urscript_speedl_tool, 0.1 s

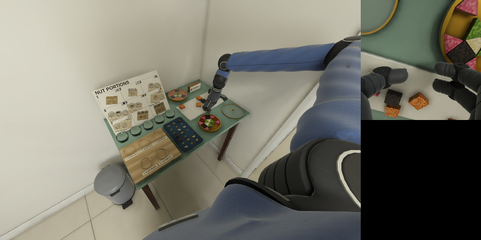R 215 699 755, -6 99 12, -65 6 -76, 39, tips 0 -31 159, 15 29 160, -15 30 161. Base. Camera 1544, 0 74 67, 100 0 0

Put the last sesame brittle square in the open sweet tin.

speedl(in_tool([-0.199, -0.094, 0.031, -0.14, 0.32, 0.68]), a=5)
rq_move(190)
set_thumb([0.000, 0.000, 0.000])
set_index([0.000, 0.000, 0.000])
set_middle([0.000, 0.000, 0.000])
set_base([0.000, 0.000, 0.00])
